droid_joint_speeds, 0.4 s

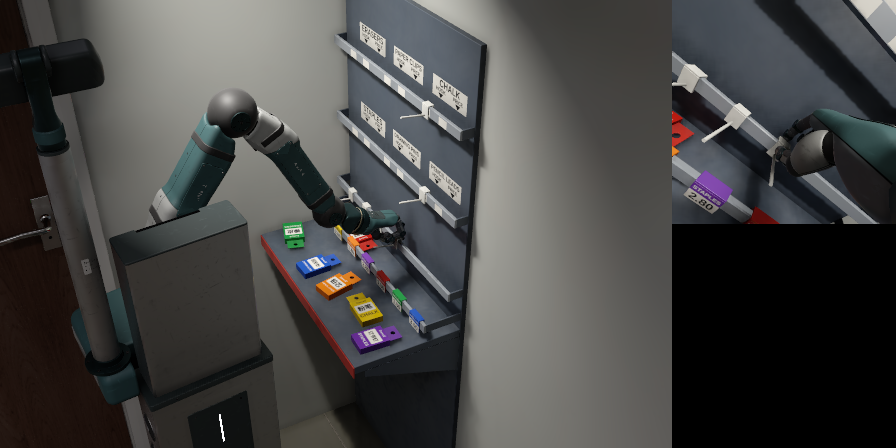R joints 94 27 125 -27 2, 36 -557 112, 0 -31 -95, -10 -95 30, 0, tips 21 56 117, 21 80 125, 6 43 74. Torso joints 603. Base. Camera -1301 351 1287, 72 -40 -57, -51 -86 -3

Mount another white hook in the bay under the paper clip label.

[0.00, -0.11, 0.01, 0.11, 0.00, 1.00, 0.000, 0.000, 0.000, 0.000, 0.000, 0.000, 0.000, 0.000, 0.000, 0.000, 0.000, 0.000, 0.000]
